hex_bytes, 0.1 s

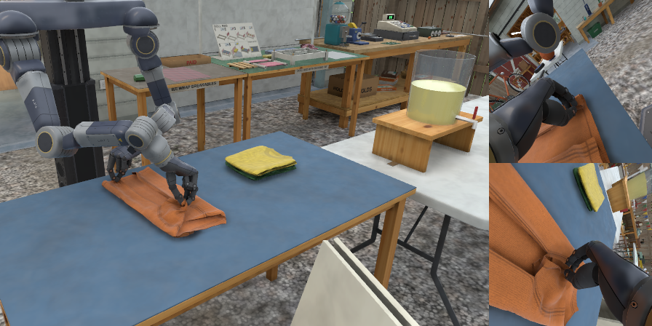R -157 597 1061, 16 93 -33, 70 13 70, 0, tips 17 44 122, 23 57 125, 7 56 124, -10 43 56, -22 42 51. L -394 611 1231, -22 95 -20, 69 30 65, 0, tips 16 -44 122, 23 -56 125, 6 -53 124, -10 -43 56, -22 -42 51. Base. Camera 639, 1 41 91, 100 -3 0

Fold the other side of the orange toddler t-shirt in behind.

7F98197FA800800800FFD8008008008008008008008008008008008008008008007FA80A802800800800FFF800800800800800800800800800800800800800800800800800800
